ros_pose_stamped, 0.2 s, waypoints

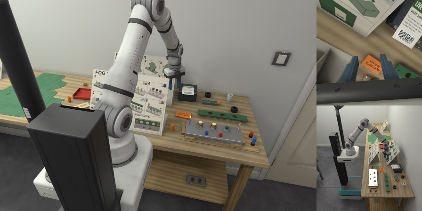R 592 -151 162, 11 -4 -99, 60 -79 10, 44. Base. Camera -433 -248 734, 81 15 -57, 20 -98 3
pose: {position: {x: 0.5923, y: -0.1511, z: 0.1617}, orientation: {x: 0.946, y: 0.319, z: 0.044, w: 0.038}}
gripper: {position: 0.0435}
base: {forward: 0.0000, left: 0.0000, turn_left: 0.000}

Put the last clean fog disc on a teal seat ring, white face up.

pose: {position: {x: 0.6061, y: -0.0937, z: 0.1634}, orientation: {x: 0.927, y: 0.370, z: 0.031, w: 0.048}}
base: {forward: 0.0002, left: 0.0000, turn_left: 0.000}
